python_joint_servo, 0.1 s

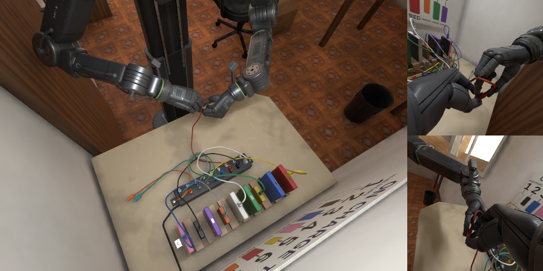R joints -22 40 -7 133 57 -50 -14, 338 -137 170, 5 34 -94, 73 63 27, 10, tips 13 24 104, 13 56 105, 5 36 63, -8 33 55, -18 32 50. L joints 20 13 -48 91 79 -57 8, 345 -128 153, -66 -57 -49, -68 74 5, 0, tips 11 -33 104, 15 -46 105, 5 -38 53, -8 -36 47, -18 -35 43. Torso joints 935. Base. Camera 671 -340 759, -35 25 -90, 57 82 1
right.servo_j([-0.380, 0.699, -0.131, 2.330, 0.998, -0.874, -0.242])
right.gripper.move(0.010)
right.move_thumb(0.013, 0.024, 0.104)
right.move_index(0.013, 0.056, 0.105)
right.move_middle(0.005, 0.036, 0.063)
right.move_ring(-0.008, 0.033, 0.055)
right.move_little(-0.018, 0.032, 0.050)
left.servo_j([0.342, 0.221, -0.839, 1.593, 1.380, -1.002, 0.141])
left.gripper.move(0.000)
left.move_thumb(0.011, -0.033, 0.104)
left.move_index(0.015, -0.046, 0.105)
left.move_middle(0.005, -0.038, 0.053)
left.move_ring(-0.008, -0.036, 0.047)
left.move_little(-0.018, -0.035, 0.043)
torso.move(0.935)
base.move(0.000, 0.000, 0.000)

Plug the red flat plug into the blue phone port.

right.servo_j([-0.420, 0.615, -0.136, 2.399, 0.762, -0.917, -0.132])
right.move_index(0.012, 0.056, 0.105)
right.move_middle(0.005, 0.036, 0.062)
right.move_little(-0.017, 0.032, 0.050)
left.servo_j([0.320, 0.244, -0.851, 1.672, 1.250, -0.966, 0.324])
left.move_thumb(0.015, -0.049, 0.097)
left.move_index(0.016, -0.030, 0.097)
left.move_ring(-0.008, -0.035, 0.048)
left.move_little(-0.018, -0.035, 0.044)
